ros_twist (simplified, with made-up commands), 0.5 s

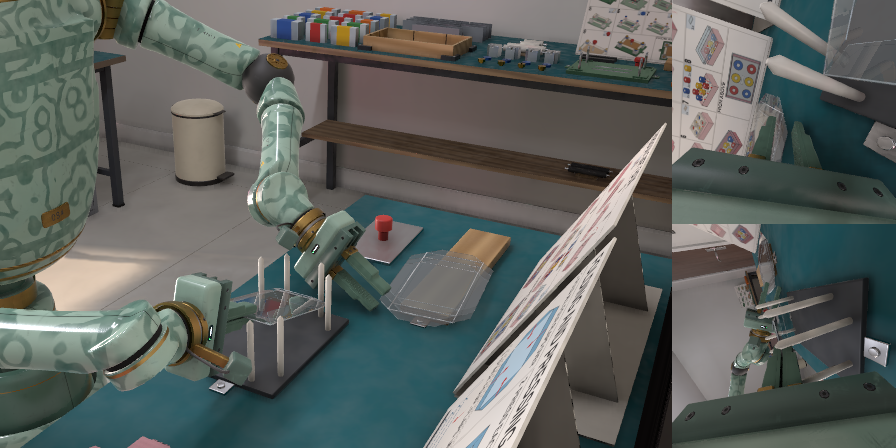R 549 -112 82, 8 95 -31, -2 -31 -95, 1. L 647 94 29, 85 -18 -49, -50 -2 -86, 24. Base. Camera 983 -849 583, -36 84 -41, 92 40 2

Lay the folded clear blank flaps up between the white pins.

right_twist: {linear: {x: 0.000, y: 0.005, z: -0.042}, angular: {x: 0.01, y: 0.00, z: 0.00}}
right_gripper: {position: 0.000}
left_twist: {linear: {x: 0.015, y: 0.001, z: -0.004}, angular: {x: 0.00, y: 0.00, z: 0.00}}
left_gripper: {position: 0.024}
cmd_vel: {linear: {x: 0.000, y: 0.000}, angular: {z: 0.000}}
